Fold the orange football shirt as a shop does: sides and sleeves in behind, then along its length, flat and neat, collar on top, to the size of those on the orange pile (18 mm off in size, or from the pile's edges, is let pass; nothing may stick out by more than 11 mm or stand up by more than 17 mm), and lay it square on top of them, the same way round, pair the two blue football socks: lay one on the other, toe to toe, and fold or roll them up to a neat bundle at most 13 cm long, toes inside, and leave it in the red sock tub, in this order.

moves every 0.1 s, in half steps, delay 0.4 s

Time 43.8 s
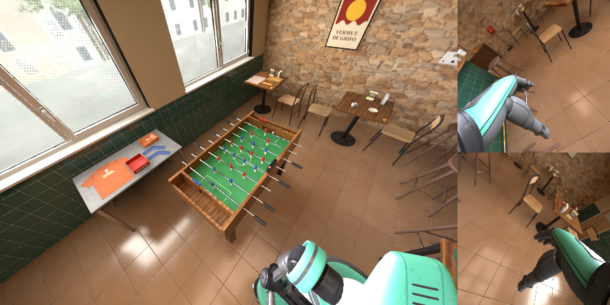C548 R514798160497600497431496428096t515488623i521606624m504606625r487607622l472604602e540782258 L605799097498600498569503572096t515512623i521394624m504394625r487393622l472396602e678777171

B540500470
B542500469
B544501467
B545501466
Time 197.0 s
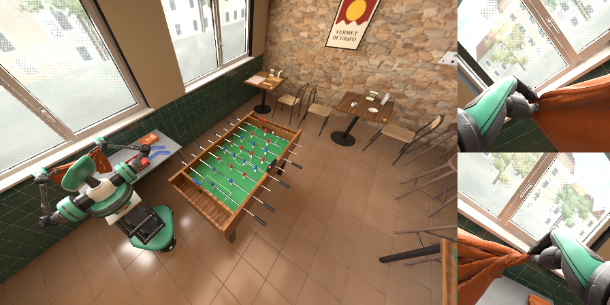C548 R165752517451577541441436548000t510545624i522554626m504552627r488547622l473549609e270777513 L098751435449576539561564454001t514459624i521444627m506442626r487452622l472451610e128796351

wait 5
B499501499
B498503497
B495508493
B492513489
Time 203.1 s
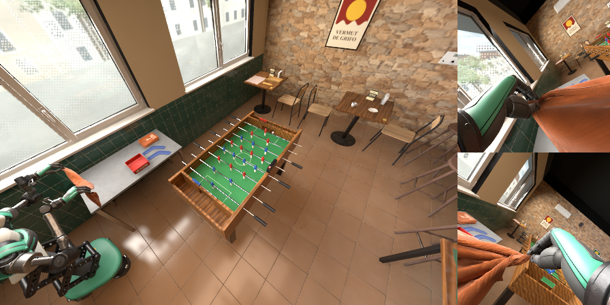C548 R215752389533577555540436566000t510545624i522553626m504552627r488547622l473549609e227777284 L124751444532577556463564433001t515459624i521444627m506442626r487452622l472451610e046796402

R496500506 B515533488
Rt507523490i498483493m500490495 B520544484
Rt508527488i498480492m501489494 B523552482
Rt507522491i497484494m501490495 B525556480
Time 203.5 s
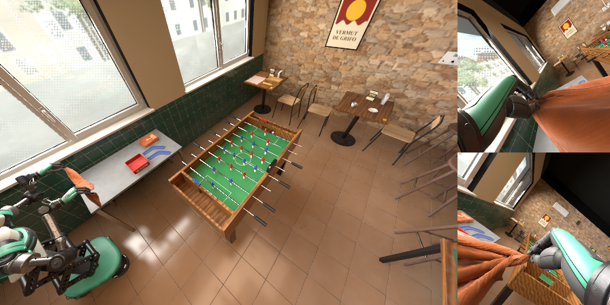C548 R216752389534576555541436564000t510545624i522553626m504552627r488547622l473549609e224777286 L126750446532576556461565434001t515459624i521444627m506442626r487452622l472451610e045796407

Rt506520492i497486494 B526557479
Rm500490495 B526555479
B524551481
B521545484
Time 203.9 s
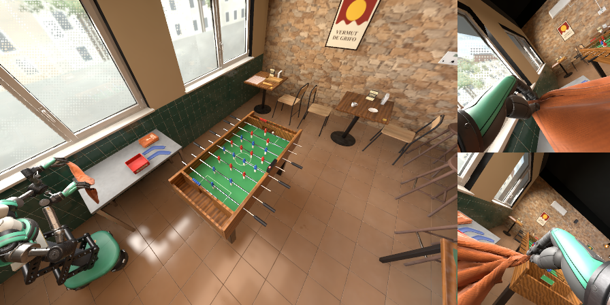C548 R206752404537577552544436563000t509545624i521553626m504552627r488547622l473549609e210777299 L119751466536576554458564436001t515459624i521444627m506442626r487452622l472451610e038796429

B516536487
B511525491
B505512495
hold
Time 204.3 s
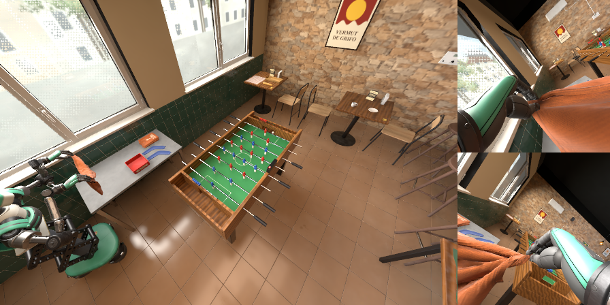C548 R199752419540577550548436560000t511546624i524552626m503552627r488547622l473549609e197777313 L116751486539577551455564438001t515459624i521444627m506442626r487452622l472451610e032796453

hold
hold
hold
hold
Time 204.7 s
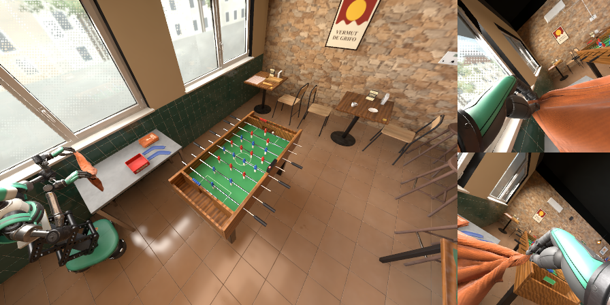C548 R196752424541577549549436559000t511546624i525552626m503552627r488547622l473549609e193777318 L115751492540577550454564439001t515459624i521444627m506442626r487452622l472451610e031796461

hold
hold
hold
hold
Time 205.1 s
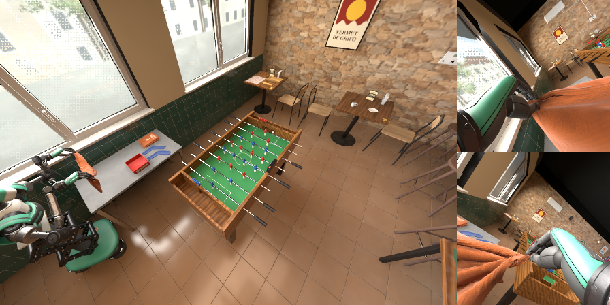C548 R197752423541577549549436559000t511546624i525552626m503552627r488547622l473549609e193777317 L115751491540576551454564439001t515459624i521444627m506442626r487452622l472451610e031796460

hold
hold
hold
hold
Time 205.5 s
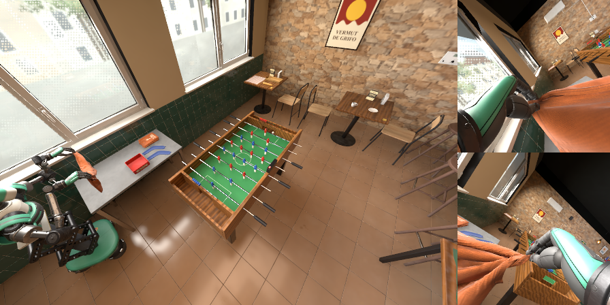C548 R197752423541577549549436559000t511546624i525552626m503552627r488547622l473549609e193777317 L115751490540576551454564439001t515459624i521444627m506442626r487452622l472451610e031796461

hold
hold
hold
hold
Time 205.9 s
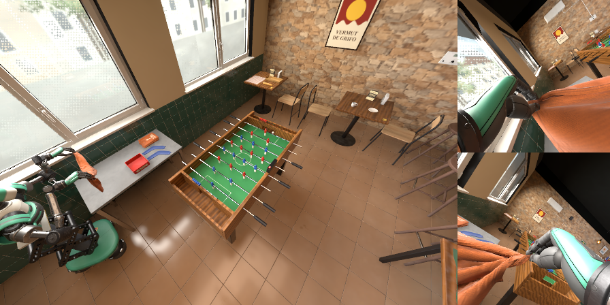C548 R197752423541577549549436559000t511546624i525552626m503552627r488547622l473549609e193777317 L115751490540576551454564439001t515459624i521444627m506442626r487452622l472451610e031796461

hold
hold
hold
hold
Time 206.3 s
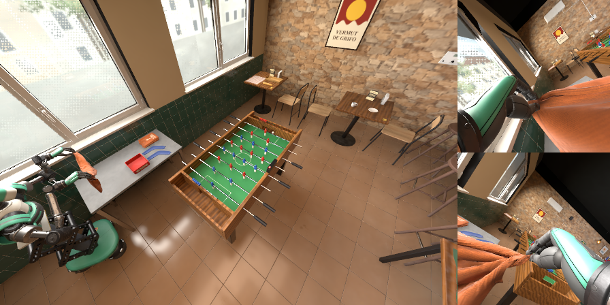C548 R197752423541577549549436559000t511546624i525552626m503552627r488547622l473549609e193777317 L115751490540576551454564439001t515459624i521444627m506442626r487452622l472451610e031796461

hold
hold
hold
hold
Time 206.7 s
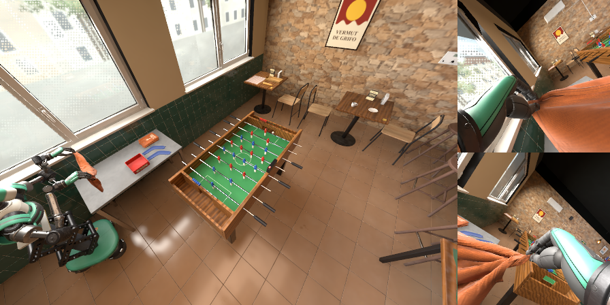C548 R197752423541577549549436559000t511546624i525552626m503552627r488547622l473549609e193777317 L115751490540576551454564439001t515459624i521444627m506442626r487452622l472451610e031796461

hold
hold
hold
hold
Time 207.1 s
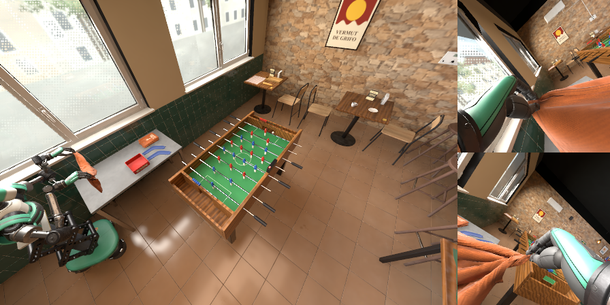C548 R197752423541577549549436559000t511546624i525552626m503552627r488547622l473549609e193777317 L115751490540576551454564439001t515459624i521444627m506442626r487452622l472451610e031796461

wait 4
R504500506 L504500506
R509500514 L509500514
R515500521 L513500521
R515498523 L515500523
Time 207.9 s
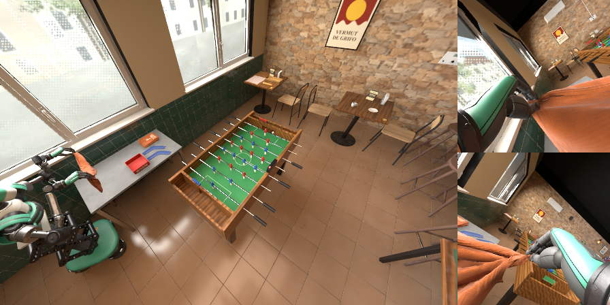C548 R197752423541577549549436559000t511546624i525552626m503552627r488547622l473549609e193777317 L115751490540576551454564439001t515459624i521444627m506442626r487452622l472451610e031796461

R517498523 L515500525
R517500523 L515500525
R517502525 L515500527
R519502527 L517500529
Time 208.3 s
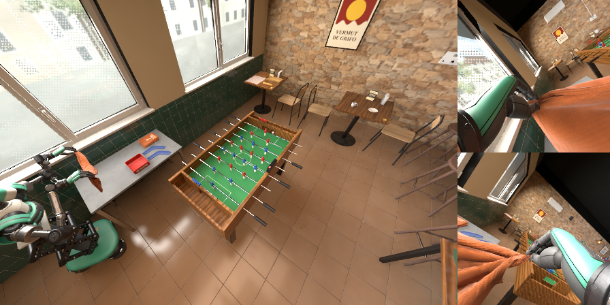C548 R199752427541577549549436559000t511546624i525552626m503552627r488547622l473549609e193778321 L118751494539577551453564439001t515459624i521444627m506442626r487452622l472451610e032796461

R521502529 L517502529
R520502531 L518504531
R520502533 L518504533
R520502533 L518502533
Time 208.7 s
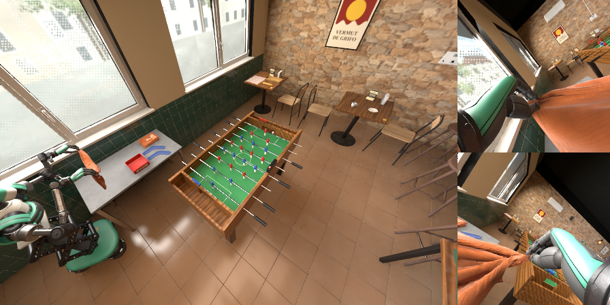C548 R203752431541577549549436559000t511546624i525552626m503552627r488547622l473549609e193778324 L121751499539577551453564439001t515459624i521444627m506442626r487452622l472451610e034795461

R520504533 L520504535
R520504533 L520506535
R522506535 L520506535
R522506537502498500500e497496522 L520506537
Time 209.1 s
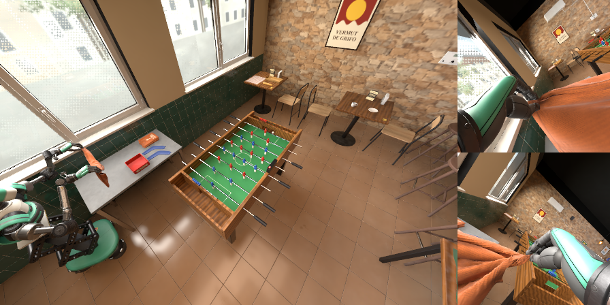C548 R208753439541577549549436559000t511546624i525552626m503552627r488547622l473549609e193779331 L125752507539577551453564439001t515459624i521444627m506442626r487452622l472451610e037795461

R522506537 L520508537
R522508535t506521491i495485494 L520508537
R522514537t506520492 L520512539
R524518541t506519492i496485494 L522518543
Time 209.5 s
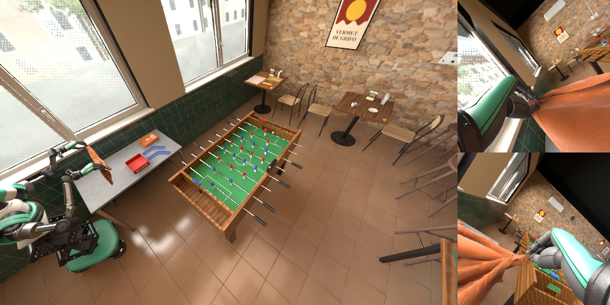C548 R212755447541577550549436559000t511546624i525552626m503552627r488547622l473549609e192779337 L130753515539577551453564439001t515459624i521444627m506442626r487452622l472451610e041794462

R524524545 L524526545
R526532545t507521491i498484493 L524532545
R522538541t507525489i496482492m502489494 L522538541
R518542535t507529486i495480491m502488493 L516542537
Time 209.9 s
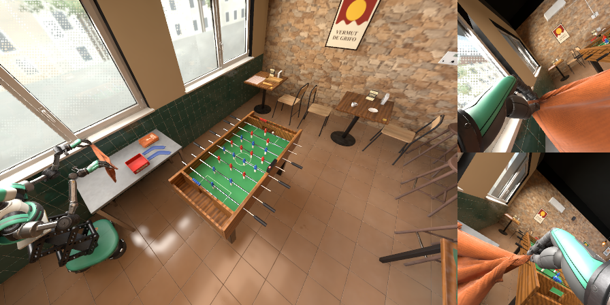C548 R217757456540577550549436559000t510546624i522553626m503552627r488547622l473549609e190779343 L135756524539577551453564439001t515459624i521444627m506442626r487452622l472451610e044793462

R509542526t507528487i495481492 L509542526
R499542516500500500500t507519493i497484494m500490495 L499540516500498500500
R486540503498500502500e498514494 L486540501e476518497
R474540491t508519493e503516484 L472538491498500502500
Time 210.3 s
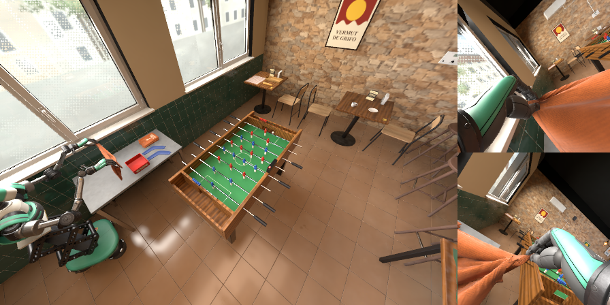C548 R222765465540577550549436559000t510547624i522553626m505553628r488547622l473549609e188781349 L139765533539577551453564439001t515459624i521444627m506442626r487452622l472451610e047794461

R465540480498500502500 L463540480
R457542476496500502500t509520492m501488494 L457542474496500502500
R455542472 L455542470496500502500
R453542470498500502500t510524490i500480492m502487494 L454542468496500504500
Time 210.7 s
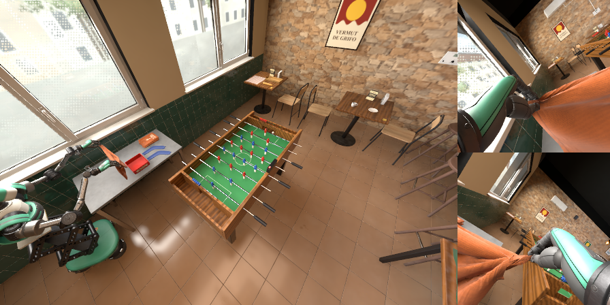C548 R220775466540577549549437560000t508546624i519554626m503553628r488547622l473549609e187784348 L137774534538577550453563439001t515459624i521444627m506442626r487452622l472451610e043797460

R455542470496500504500t510529488i500478491m503486494 L455542470
R457542472496500504500t511533484i499476489m503486492 L459540472496500504500
R459540472496500504500t510536481i496475488m501485491 L459540472
R459540472t508529486i497479490m499486492 L459538472496502504500
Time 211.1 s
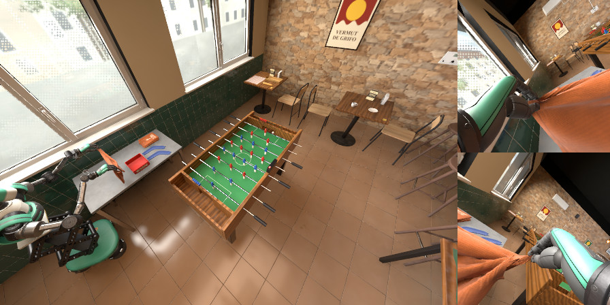C548 R210784461539579548550438561000t508546624i520553626m502553628r488547622l473549609e187791342 L128783528537579549452561437001t515459624i521444627m506442626r487452622l472451610e031804457

R459538472496500502500t507522491i497482493m497487493e499512476 L459538470
R459538472496500502500t506520492i497483493e499510476 L459536470496500504500
R459536470496500504500t508522491i499481492 L459536470
R459538470496500504500t509520493i499482493 L462536468496500502500
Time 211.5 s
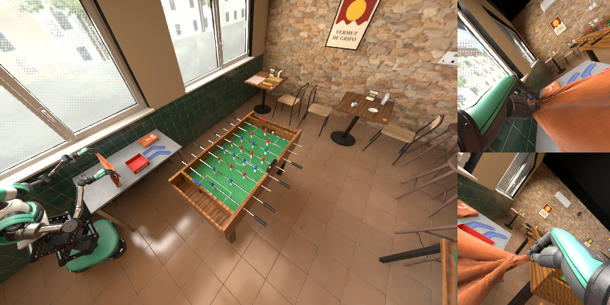C548 R201793454537581546551441562000t511547624i523553626m506554628r488547622l473549609e187795336 L119792522536581547451559436001t515459624i521444627m506442626r487452622l472451610e020807452

R459536470t506520492m500488494 L462536468496500504500
R461538470496500502500 L462536468496500504500
R461538470496500504500 L462536468
R464538468496500504500 L464536466496502504500
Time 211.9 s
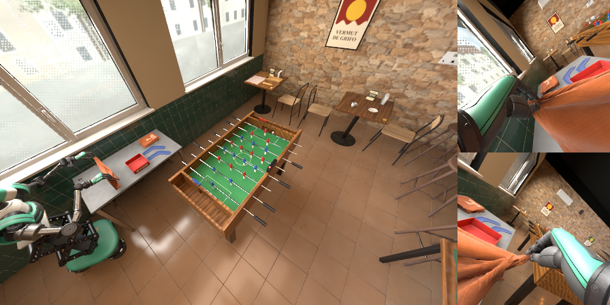C548 R194800449536582544552443563000t510547624i522553626m505553628r488547622l473549609e186797332 L111799517535582545450557435001t515459624i521444627m506442626r487452622l472451610e011808448

R466536466 L466536466
R466536464496500502500e497506474 L468536464496500504500
R466536464496500504500e497504476 L468536464
R470536464e495506474 L468534464496500502500
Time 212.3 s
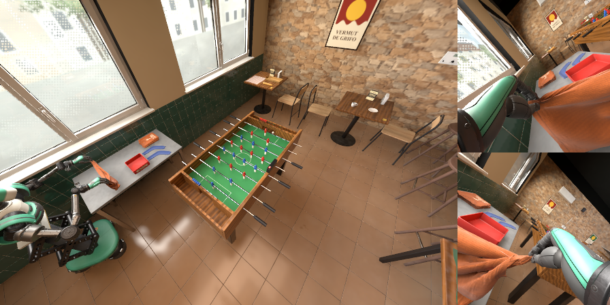C548 R184809441534584542554446565000t506545624i517554626m503553628r488547622l473549609e185802326 L102808509533584543449554433001t515459624i521444627m506442626r487452622l472451610e000809440

R470534464496500502500 L470534462496500504500e466498462
R470534464496500502500 L472532463
R470534466496500502500 L472532465498500502500
R470534466496500504500 L470534466496500502500
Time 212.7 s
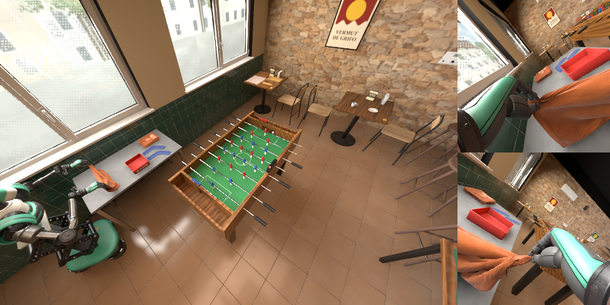C548 R177817433532585540554448566000t506545624i517553626m503553628r488547622l473549609e184804320 L095816501532586541448552432001t515459624i521444627m506442626r487452622l472451610e000809432

R472534467 L472532467496500504500
R472532467496500502500 L472532467496500504500
R472530467496500502500 L472530467
R474530469496500504500 L474528469498500502500
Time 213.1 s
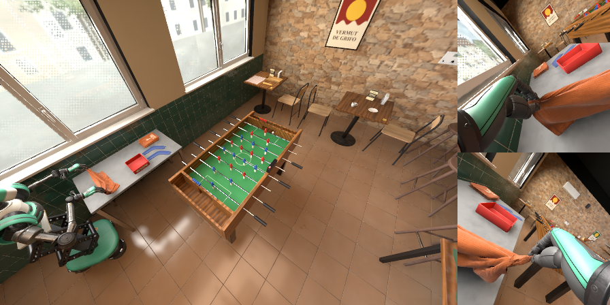C548 R171825426531587538555451567000t506545624i517553626m503553628r488547622l473549609e182805315 L088823494530587539447550431001t515459624i521444627m506442626r487452622l472451610e000810422

R474530469 L476528469496500504500
R476530469498500502500 L476528469
R476530469496500502500e495498482 L475528471496500502500
R475528471496500504500e497498484 L475528471496500502500
